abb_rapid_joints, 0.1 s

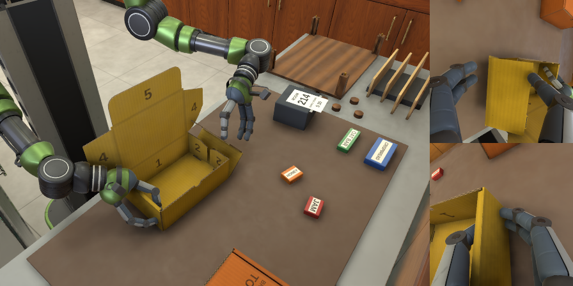R joints -6 -5 77 84 -52 32, 549 -51 49, 71 31 -63, 12 -94 -32, 6, tips 0 -15 144, 12 5 143, -12 12 146. L joints 29 3 82 76 -98 67, 519 244 117, 38 -50 -78, 6 -83 56, 81, tips 0 51 145, 12 -46 147, -12 -46 146. Torso joints 725. Base. Camera 995 -258 733, -54 49 -68, 67 74 0
T_ROB_R: MoveAbsJ [-6.4,-4.9,76.8,83.6,-51.8,32.3], vmax, fine, tool0;
T_ROB_R: g_MoveTo 5.9;
T_ROB_R: Set_thumb [0.0,-14.6,144.4];
T_ROB_R: Set_index [11.5,5.2,143.1];
T_ROB_R: Set_middle [-11.5,11.7,146.0];
T_ROB_L: MoveAbsJ [29.0,3.4,82.4,75.5,-97.8,66.8], vmax, fine, tool0;
T_ROB_L: g_MoveTo 80.6;
T_ROB_L: Set_thumb [0.0,51.5,145.4];
T_ROB_L: Set_index [11.5,-46.2,146.7];
T_ROB_L: Set_middle [-11.5,-46.2,146.4];
Set_torso [724.7];
Set_base [0.0,0.0,0.0];

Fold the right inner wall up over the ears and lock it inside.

T_ROB_R: MoveAbsJ [-6.2,-4.9,76.8,83.7,-52.1,32.2], vmax, fine, tool0;
T_ROB_R: g_MoveTo 0.4;
T_ROB_R: Set_thumb [0.0,-1.4,139.2];
T_ROB_R: Set_index [11.5,-8.7,136.1];
T_ROB_R: Set_middle [-11.5,6.7,144.7];
T_ROB_L: MoveAbsJ [23.0,0.8,83.7,74.4,-90.9,66.5], vmax, fine, tool0;
T_ROB_L: g_MoveTo 74.1;
T_ROB_L: Set_thumb [0.0,45.5,145.4];
T_ROB_L: Set_index [11.5,-42.2,146.7];
T_ROB_L: Set_middle [-11.5,-42.2,146.4];
Set_base [-0.1,-0.1,0.0];
